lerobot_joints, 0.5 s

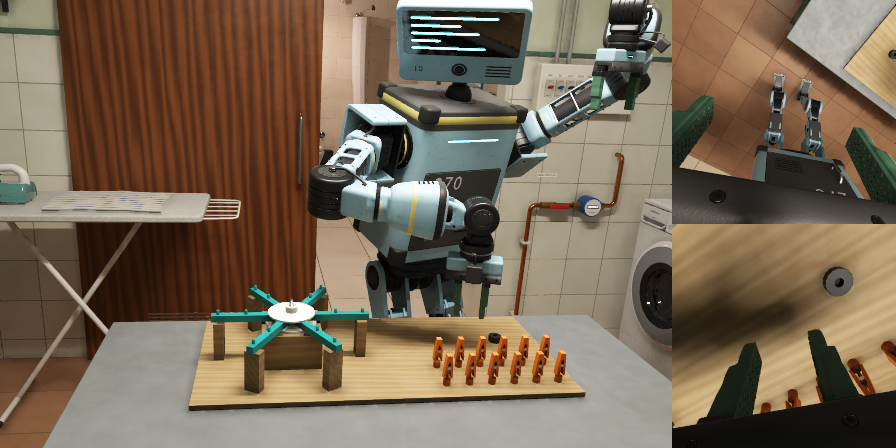R joints 89 51 -85 107 -101 87 -82, 444 -252 948, 0 0 -100, 66 75 0, 40. L joints 143 28 -86 82 124 -115 63, 404 154 1372, 0 0 -100, 0 -100 0, 110. Torso joints 494. Base. Camera 1293 -1052 1445, -84 47 -27, 47 88 4
{"right_j1.pos": 88.6, "right_j2.pos": 50.8, "right_j3.pos": -85.1, "right_j4.pos": 107.5, "right_j5.pos": -100.7, "right_j6.pos": 86.6, "right_j7.pos": -81.8, "right_grip.pos": 37, "left_j1.pos": 142.9, "left_j2.pos": 28.3, "left_j3.pos": -86.0, "left_j4.pos": 82.2, "left_j5.pos": 124.2, "left_j6.pos": -115.3, "left_j7.pos": 63.2, "left_grip.pos": 100, "t1.pos": 493.9, "forward.pos": 0.0, "left.pos": 0.0, "turn_left.pos": 0.0}

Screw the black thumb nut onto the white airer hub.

{"right_j1.pos": 86.6, "right_j2.pos": 39.8, "right_j3.pos": -86.5, "right_j4.pos": 100.6, "right_j5.pos": -103.9, "right_j6.pos": 85.1, "right_j7.pos": -81.1, "right_grip.pos": 37, "left_j1.pos": 143.0, "left_j2.pos": 28.3, "left_j3.pos": -86.0, "left_j4.pos": 82.2, "left_j5.pos": 124.3, "left_j6.pos": -115.3, "left_j7.pos": 63.2, "left_grip.pos": 100, "t1.pos": 494.1, "forward.pos": 0.0, "left.pos": 0.0, "turn_left.pos": 0.0}
